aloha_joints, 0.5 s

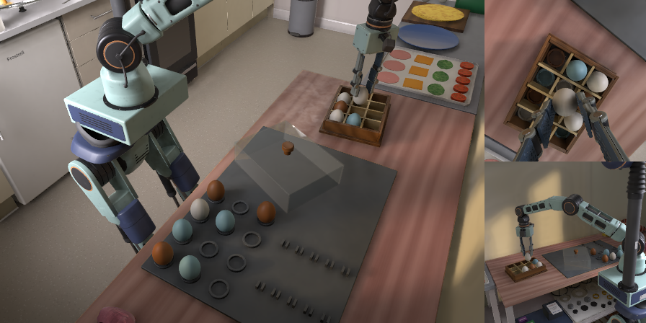R joints -40 55 -13 51 11 75 69, 570 377 130, 0 0 -100, -63 -77 0, 38. Torso joints 374. Base. Camera 737 -642 720, -36 65 -67, 87 49 0
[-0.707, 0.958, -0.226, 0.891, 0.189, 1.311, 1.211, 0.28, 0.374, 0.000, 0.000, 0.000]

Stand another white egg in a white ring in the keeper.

[-0.708, 0.988, -0.220, 0.945, 0.194, 1.224, 1.204, 0.26, 0.374, 0.000, 0.000, 0.000]
